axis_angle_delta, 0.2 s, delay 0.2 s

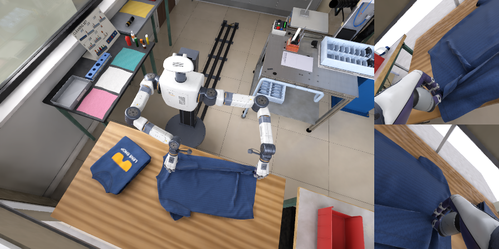R 570 126 36, 0 0 -100, 100 1 0, 0, tips 16 42 123, 21 57 126, 4 57 125, -12 52 122, -28 54 109. L 424 669 31, -1 -1 -100, -98 -19 1, 0, tips 16 -44 122, 21 -58 125, 4 -56 124, -12 -54 122, -28 -56 109. Base. Camera 879 338 1333, -45 -16 -88, -32 95 -1

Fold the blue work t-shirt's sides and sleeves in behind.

right position: 0.4 0.1 -0.1; rotation: 0.16 -0.88 0.44 0.6; thumb: 0.0 1.2 -0.5; index: 0.0 -0.9 -0.3; middle: 0.0 -0.4 -0.2; ring: 0.0 0.0 0.0; little: 0.0 0.0 0.0
left position: 0.1 0.0 -0.1; gripper: 0.0; thumb: 0.0 -0.9 -0.4; index: -0.1 0.8 -0.2; middle: 0.0 0.2 -0.1; ring: 0.0 0.0 0.0; little: 0.0 0.0 0.0
base: 0.0 0.0 0.0
